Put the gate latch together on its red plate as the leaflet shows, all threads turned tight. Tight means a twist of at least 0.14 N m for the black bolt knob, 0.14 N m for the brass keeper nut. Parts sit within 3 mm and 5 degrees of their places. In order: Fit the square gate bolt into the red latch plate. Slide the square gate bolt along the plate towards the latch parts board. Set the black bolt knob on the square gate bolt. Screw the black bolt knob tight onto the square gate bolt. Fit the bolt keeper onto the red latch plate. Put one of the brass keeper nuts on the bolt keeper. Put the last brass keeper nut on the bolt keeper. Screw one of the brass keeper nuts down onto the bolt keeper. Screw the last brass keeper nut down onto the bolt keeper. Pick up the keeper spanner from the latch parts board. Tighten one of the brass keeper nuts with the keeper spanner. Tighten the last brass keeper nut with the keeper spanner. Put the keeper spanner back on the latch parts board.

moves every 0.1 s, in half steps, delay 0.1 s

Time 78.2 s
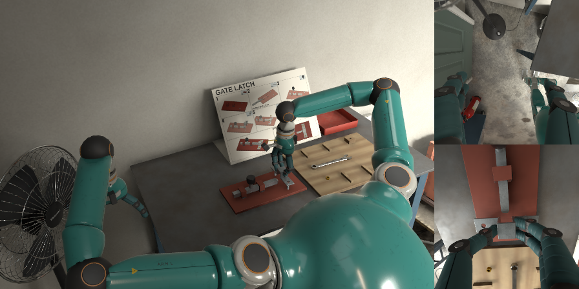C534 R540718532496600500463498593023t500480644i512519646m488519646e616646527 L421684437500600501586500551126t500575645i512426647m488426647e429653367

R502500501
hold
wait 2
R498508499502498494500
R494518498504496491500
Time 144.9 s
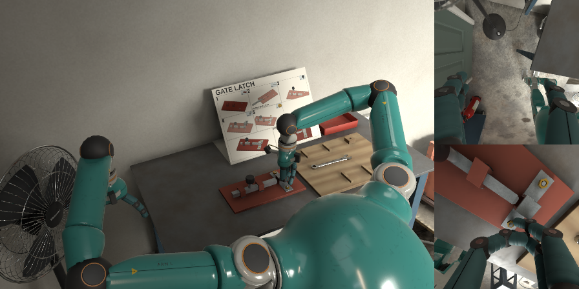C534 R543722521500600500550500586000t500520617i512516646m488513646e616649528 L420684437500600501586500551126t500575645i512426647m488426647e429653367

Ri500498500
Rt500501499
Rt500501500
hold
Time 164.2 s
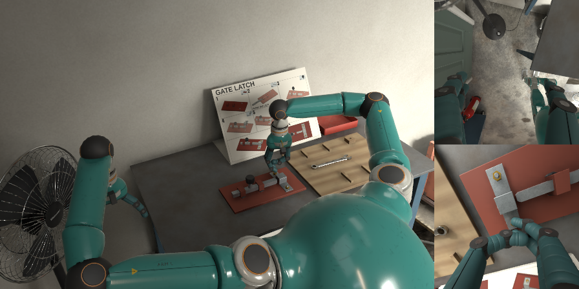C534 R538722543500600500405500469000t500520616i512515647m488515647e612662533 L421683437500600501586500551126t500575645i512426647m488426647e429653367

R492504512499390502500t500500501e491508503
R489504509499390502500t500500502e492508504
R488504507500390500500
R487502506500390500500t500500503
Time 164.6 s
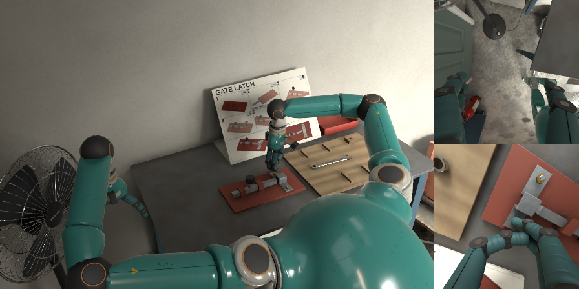C534 R536723545500600500458500409000t500521617i512515647m488515647e610664533 L421683437500600501586500551126t500575645i512426647m488426647e429653367

R488502504499388502500
R490510501499414502500
R496520499500458500500t500500499e494504501
R503522499501516498500t500500498
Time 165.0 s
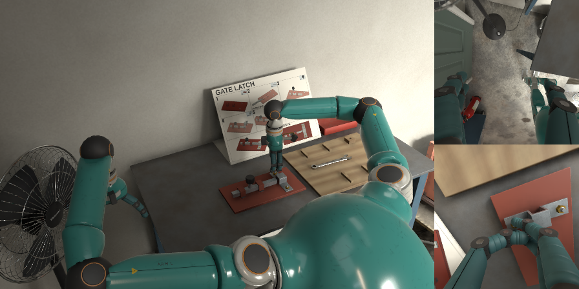C534 R534725545500600500516500401000t500520619i512516647m488515647e608666534 L421683437500600501586500551126t500575645i512426647m488426647e429653367

R510512499501574498500
R516512498501608498500i500499500
R515512495501620498500m500498501e516496498
R514512493501624498500t500501500i500502501e514492497
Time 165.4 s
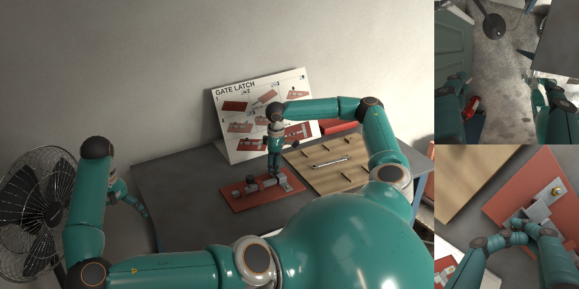C534 R536726545500600500451500413000t500520618i512513646m488515646e610665533 L421684437500600501586500551126t500575645i512426647m488426647e429653367

R513510492501624498500i500503502m500498502e514492497
R512510489501624498500t500501497i500505503m500500502e509490497
R509512487499624497500i500506503m500501502e503494499
R503512485499624497500e500496500
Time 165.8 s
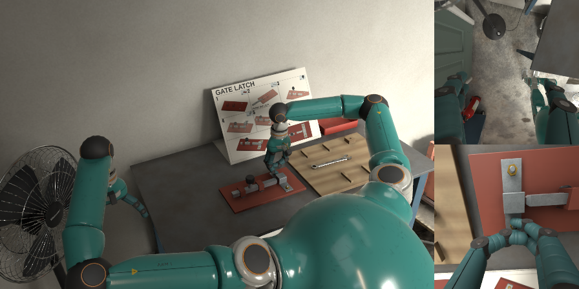C534 R538726542499600500401499483000t500519617i512514647m488514647e613663533 L421683437500600501586500551126t500575645i512426647m488426647e429653367

R500512486499624497500e494496501
R497512486499624497500e493494500
R493512486499624497500e490494501 Le500504500
R491514489499624497500e483494501
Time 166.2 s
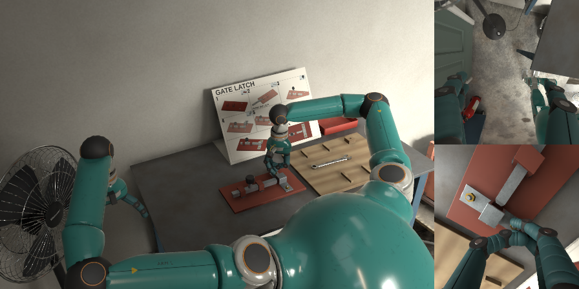C534 R537726539499600501425499567000t500520616i512514647m488514647e612661532 L421684437500600501586500551126t500575645i512426647m488426647e429652367

R488512490499624497500e484498502
R487512494499622497500e483494501
R485514497498622499500e483494501
R484514502498622499500e483496501
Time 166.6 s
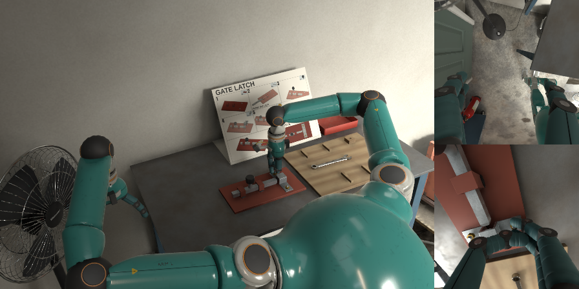C534 R535726538500600501506499600000t500520616i512514647m488514647e609659532 L421683437500600501586500551126t500575645i512426647m488426647e429653367

R485514505498624499500e483496501
R489508505498596499500
R493496503498548499500
R503486509500490500500
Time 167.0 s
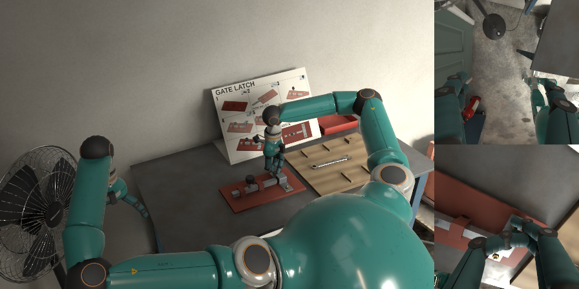C534 R532725539500600500564500577000t500520615i512515647m488515648e606657532 L421683437500600501586500551126t500575645i512426647m488426647e429653367

R516476520499432502500t500501502i500498498m500499497
R516476523499422502500i500496498
R511488512499456502500m500499498
Rt500500502
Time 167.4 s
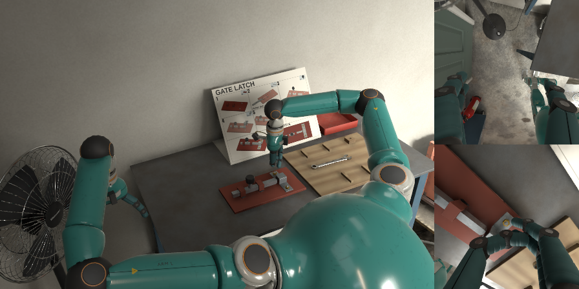C534 R535721542500600500529500596000t500521617i512516647m488515646e609658532 L421683437500600501586500551126t500575645i512426647m488426647e429653367

R500502500500498500500m500500501
Rt500500499i500499500
Rt500500498
R499500497500474500500
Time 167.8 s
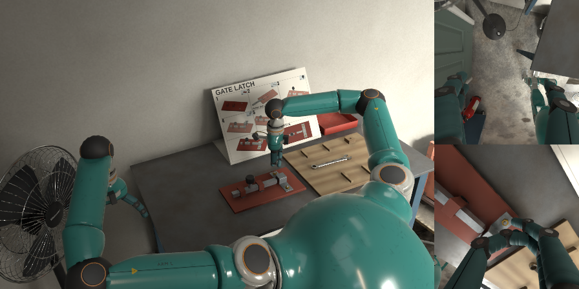C534 R535721542500600500528500596000t500520617i512516647m488516647e609658532 L421683437500600501586500551126t500575645i512426647m488426647e429653367

R499500494500428500500e500500500
R500502493500394500500
R503502492497384501500t500501500
R509504494497380501500t500501501e512508500
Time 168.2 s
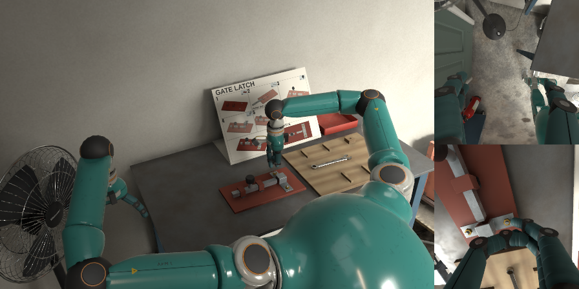C534 R535721541500600500472500596000t500520616i512515647m488515647e609658532 L421683437500600501586500551126t500575645i512426647m488426647e429653367

R511502498499382502500e513502499
R511502502500382500500t500500502
R513502506500382500500
R511502509499382502500t500500502
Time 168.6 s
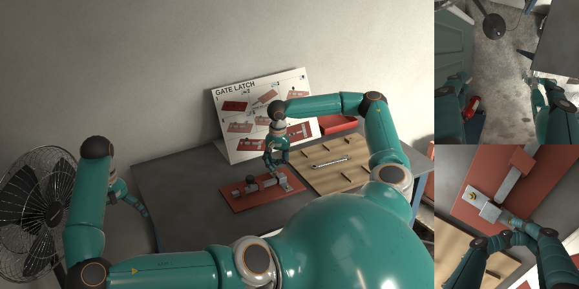C534 R537722541500600500408500539000t500521618i512515647m488516647e611660532 L421684437500600501586500551126t500575645i512426647m488426647e429653367

R504502512497380501500t500500499e502508501
R497502515498380499500t500500498e493506503
R493502514500382500500e491508503
R492504512499382502500e491508503
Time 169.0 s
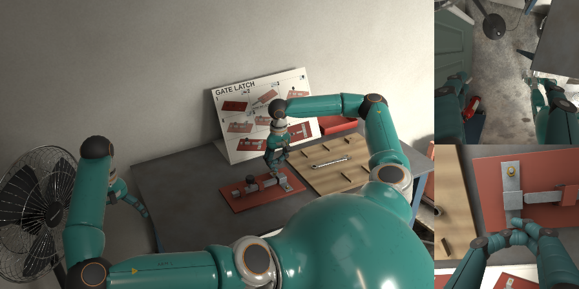C534 R537722544500600500417500444000t500520617i512515647m488516647e611663533 L420684437500600501586500551126t500575645i512426647m488426647e429653367

R489504509499380502500t500501500
R488502507499382502500
R485502505500382500500t500501502
R484502502500382500500t500500501e483508503
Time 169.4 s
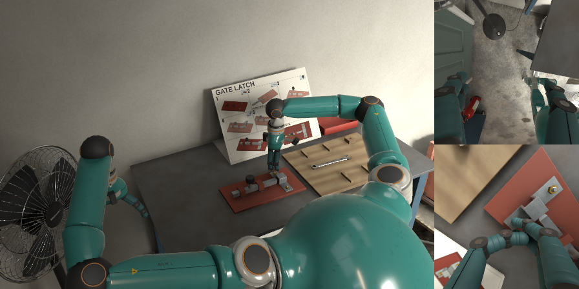C534 R535723546500600500490500400000t500520618i512515647m488516647e609666534 L421683437500600501586500551126t500575645i512426647m488426647e429653367

R485502497499380502500t500500498e484502502
R488508497499406502500t500500497
R494520498500454500500
R504526501498512499500t500501498
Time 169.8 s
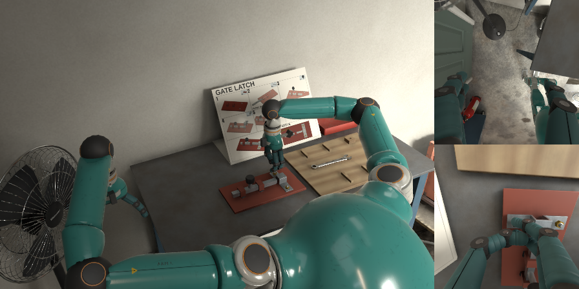C534 R532725545500600500552500414000t500520616i512515647m488515647e606667534 L421684437500600501586500551126t500575645i512426647m488426647e429652367

R511512502500568500500
R513508502501602498500m500499500
R516508501501612498500t500501500i500502501e514490497
R516506498501614498500t500501501i500504502m500499500
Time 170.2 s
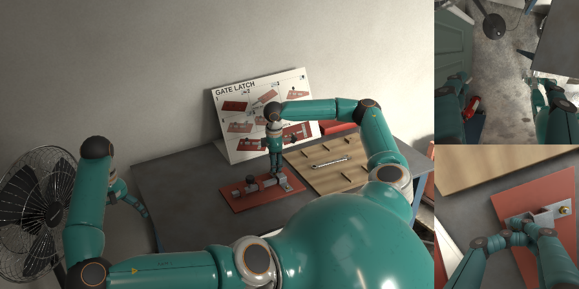C534 R535726546500600500492500400000t500520616i512513646m488515646e609667534 L421683437500600501586500551126t500575645i512426647m488426647e429652367

R512506496501614498500i500505502
R512506493501614498500t500500502i500506503
R508506491501614498500t500500502i500508503e511492498
R505506489501614498500e507488497
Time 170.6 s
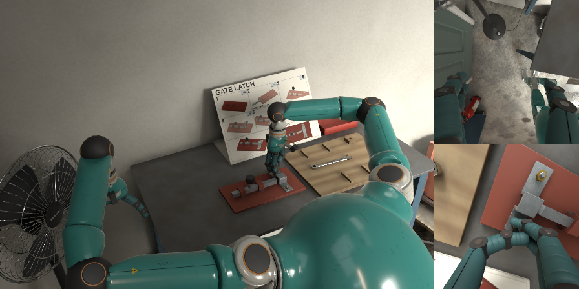C534 R538726544500600500421500438000t500521617i512513646m488515646e612665533 L421684437500600501586500551126t500575645i512426647m488426647e429653367

R503506488503614499500e507490497
R502506487503614499500e506490499
R499506487501614498500i500502500m500501500e498494499
R496506488501616498500t500500499i500502501m500501501e494498501
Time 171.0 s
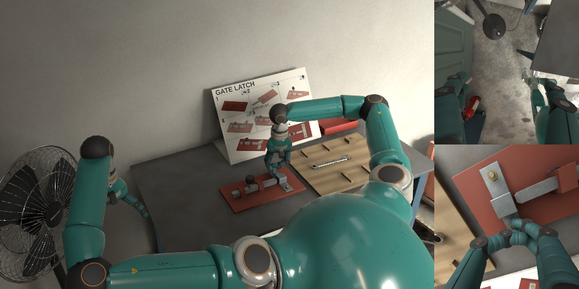C534 R538726541500600500401500517000t500520618i512514646m488514646e613663533 L421684437500600501586500551126t500575645i512426647m488426647e429653367

R492506490501614498500e492496502
R489506491500614500500t500501500i500504502e489494502
R488506492500614500500t500501500i500505503m500502502e487494501
R487506494501616498500t500501497i500507503m500503502e484494502
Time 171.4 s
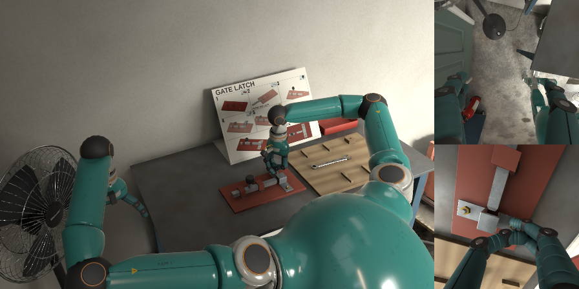C534 R536726539500600500446500584000t500520619i512514646m488514646e611662533 L421683437500600501586500551126t500575645i512426647m488426647e429652367

R486506496501614498500e486492500 Le500500500
R486508500500614500500e487490498
R485508505500612500500
R486508507500614500500
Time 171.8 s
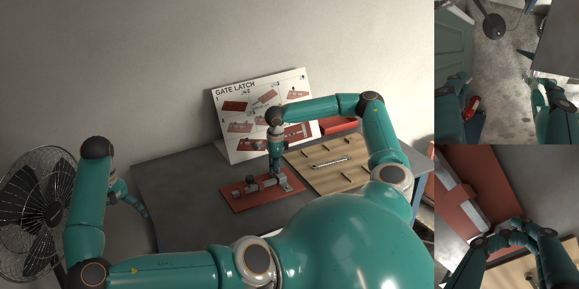C534 R534726538500600500515500599000t500520617i512514647m488514647e609660533 L421684437500600501586500551126t500575645i512426647m488426647e429652367

R487508508500614500500t500501499i500500499m500501499
R488508511500614500500t500501500e486496500
R491508513501612498500e487490498
R492500512500588500500t500501501i500501501
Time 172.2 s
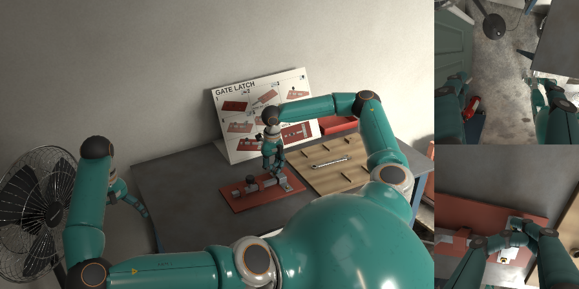C534 R532726540501600500588499547000t500520616i512514646m488515646e605658532 L421683437500600501586500551126t500575645i512426647m488426647e429653367

R496488507500546500500t500500502i500502502m500500501
R506476506502488501500i500502502m500499501
R522468510501430503500t500500503i500499500m500498500
R527476510499422502500
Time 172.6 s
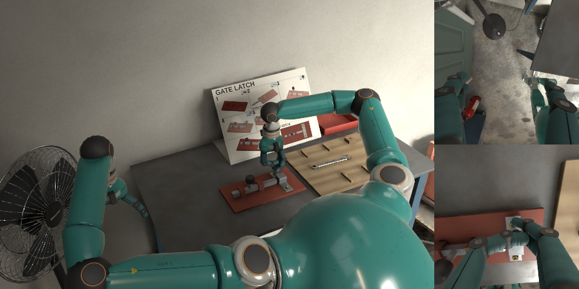C534 R533722542500600500586500551000t500521618i512516648m488516647e607657532 L420684437500600501586500551126t500575645i512426647m488426647e429653367

R516492505500458500500
Rt500500499
R498500499498498499500t500500498
hold
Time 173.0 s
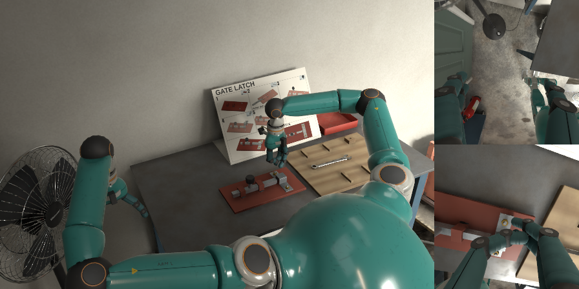C534 R535721543500600500575500566000t500520619i512516647m488516647e609658532 L420684437500600501586500551126t500575645i512426647m488426647e429653367

R500500500500500500500
R498502499500476500500
R496502495500432500500e500500500
R497504491499402502500
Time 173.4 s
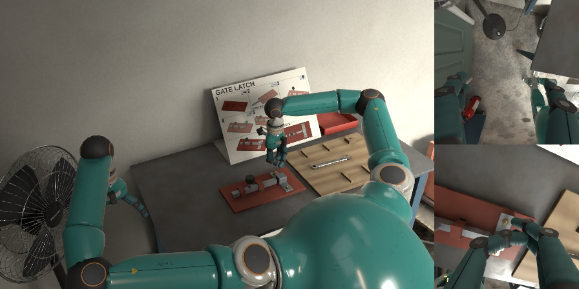C534 R535721542501600500558500582000t500520618i512515647m488515647e608658532 L421683437500600501586500551126t500575645i512426647m488426647e429653367

R498502489499392502500t500501497
R502504489499390502500t500501496e506510502
R507502490499392502500e507504500
R512502493500392500500e510502499
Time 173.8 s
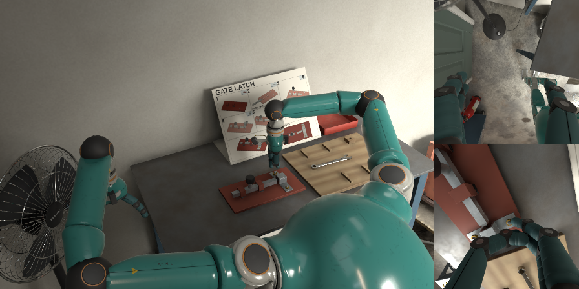C534 R535721540500600500481500598000t500520615i512515647m488515647e610659532 L421684437500600501586500551126t500575645i512426647m488426647e429653367

R515502495500390500500
R514504500498390499500
R512504508497390501500t500501500
R507502512499390502500t500500501
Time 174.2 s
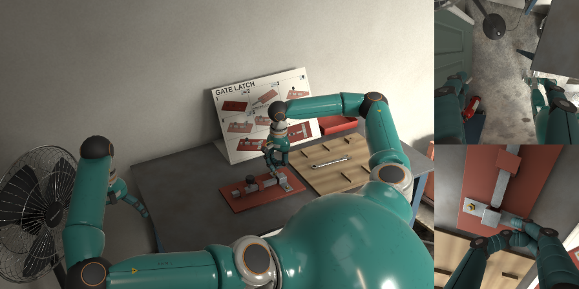C534 R538722540500600500415500553000t500520615i512515647m488515647e612662533 L421684437500600501586500551126t500575645i512426647m488426647e429652367

R506504513499390502500e504508501
R503504514500390500500t500500502e499504502
R500504514500392500500e496506502
R496504514498390499500t500500503e493506503
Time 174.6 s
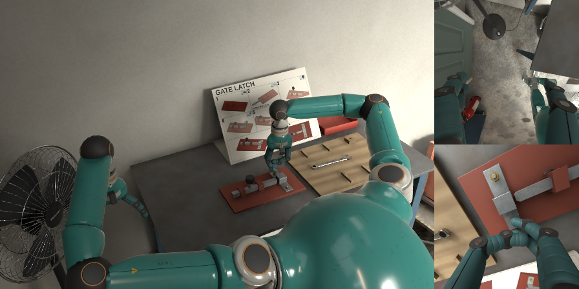C534 R538723543500600500403500475000t500521616i512515647m488515647e613663533 L421684437500600501586500551126t500575645i512426647m488426647e429653367

R492502512498390499500
R491502511499390502500t500499503
R490504508499390502500t500499504
R488502507499390502500t500499503e486506503
